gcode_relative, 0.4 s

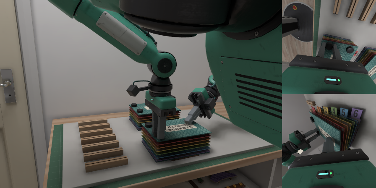R 450 -34 940, -35 80 -49, -1 -53 -85, 0. L 396 108 940, 0 0 -100, 100 3 0, 25. Base. Camera -116 355 1211, 91 -33 -26, -34 -94 2

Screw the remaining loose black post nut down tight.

T2 G91 G1 X-0.1 Y0.0 Z0.0 A0.2 B-0.3 C-0.2 S39.9
